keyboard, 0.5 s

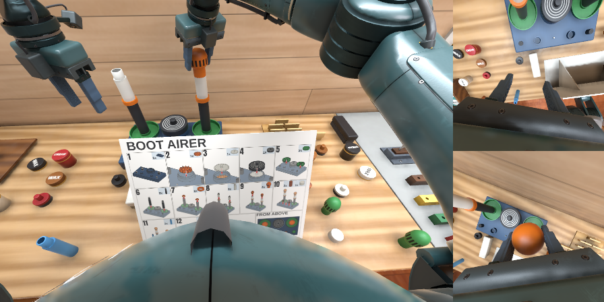R -81 220 523, -22 94 27, 79 1 61, 52. L -307 228 335, -1 100 0, 95 0 -32, 62. Base. Head -3 49. Camera 530, 0 76 65, 100 0 0

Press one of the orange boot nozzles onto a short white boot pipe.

R> r3 z18
